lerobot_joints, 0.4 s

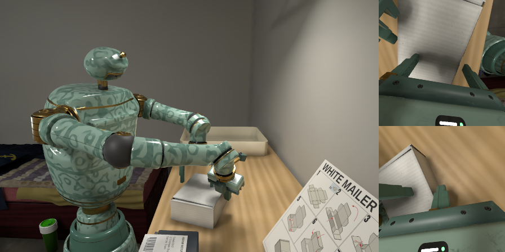R joints 97 14 -98 58 135 -74 -17, 619 -16 69, -2 47 -88, 96 -24 -15, 0. L joints 85 17 -76 94 114 -115 24, 495 13 90, 1 -12 -99, -100 -2 -1, 108. Torso joints 253. Base. Camera 786 -781 502, -36 90 -23, 93 37 -1
{"right_j1.pos": 96.7, "right_j2.pos": 14.4, "right_j3.pos": -97.7, "right_j4.pos": 58.3, "right_j5.pos": 134.7, "right_j6.pos": -73.5, "right_j7.pos": -17.2, "right_grip.pos": 0, "left_j1.pos": 85.3, "left_j2.pos": 16.6, "left_j3.pos": -75.7, "left_j4.pos": 94.2, "left_j5.pos": 114.3, "left_j6.pos": -114.9, "left_j7.pos": 23.6, "left_grip.pos": 98, "t1.pos": 253.0, "forward.pos": 0.0, "left.pos": 0.0, "turn_left.pos": 0.0}

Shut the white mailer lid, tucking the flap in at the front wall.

{"right_j1.pos": 96.9, "right_j2.pos": 14.4, "right_j3.pos": -97.7, "right_j4.pos": 58.3, "right_j5.pos": 134.8, "right_j6.pos": -73.7, "right_j7.pos": -17.1, "right_grip.pos": 0, "left_j1.pos": 84.9, "left_j2.pos": 16.4, "left_j3.pos": -75.9, "left_j4.pos": 93.8, "left_j5.pos": 114.6, "left_j6.pos": -114.7, "left_j7.pos": 23.4, "left_grip.pos": 98, "t1.pos": 252.9, "forward.pos": 0.0, "left.pos": 0.0, "turn_left.pos": 0.0}
